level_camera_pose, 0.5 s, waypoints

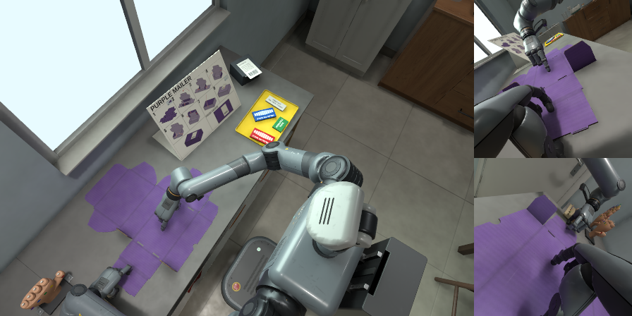R -201 1216 321, -11 99 4, -55 -3 -84, 69, tips 17 -13 121, 29 101 125, 6 44 75, -13 40 67. L -351 1227 78, 13 99 7, -37 11 -92, 32, tips 18 -13 109, 27 -80 111, 6 -44 75, -13 -40 67. Camera 1232, 6 90 44, 100 -6 0
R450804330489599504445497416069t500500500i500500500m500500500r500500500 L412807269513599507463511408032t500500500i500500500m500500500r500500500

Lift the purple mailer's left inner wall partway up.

R450809331490599503445497416054t502507502i499488502m500500501 L414808273514599507463512408032t500499500i500501501m500499500
